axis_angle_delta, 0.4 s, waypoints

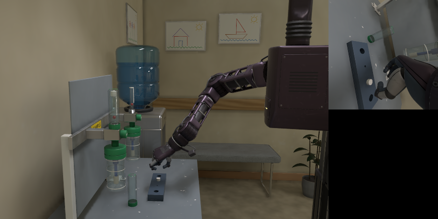R 509 -195 83, 28 -32 -91, 77 64 0, 16, tips 14 19 90, 14 59 92, 6 37 62, -8 34 56, -18 33 50. Base. Camera 201 869 519, 26 -95 -16, -97 -26 0

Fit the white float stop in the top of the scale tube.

position: 0.9 -1.3 -4.1; rotation: 0.42 -0.90 -0.14 0.2; gripper: 1.7; thumb: 0.0 0.0 0.0; middle: 0.0 0.0 -0.1; ring: 0.0 0.0 -0.1; little: 0.1 0.0 -0.1
base: 0.0 0.0 0.0
